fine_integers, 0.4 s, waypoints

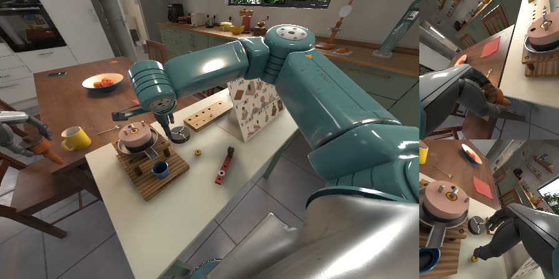R 536 -149 188, 3 -7 -100, 92 -38 6, 56, tips 15 6 125, 21 76 126, 4 76 125. L 681 197 194, 0 0 -100, -82 57 0, 46, tips 15 -14 125, 21 -74 125, 4 -76 125. Base. Camera 162 -47 493, 57 -41 -71, -59 -81 0
53593,-14867,18798,25493,17017,-178,5556,1523,563,12475,2118,7619,12550,407,7619,12536,68083,19730,19371,14549,-27823,1,4578,1503,-1413,12454,2083,-7428,12510,377,-7554,12509,0,0,0

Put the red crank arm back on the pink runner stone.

48882,-20174,15768,22925,20856,-149,3509,1572,1746,12380,2120,7113,12502,406,7359,12488,68085,19706,19406,14679,-27764,6,3085,1722,-4122,11861,1975,-5721,12113,427,-6623,12269,-1,-5,-1
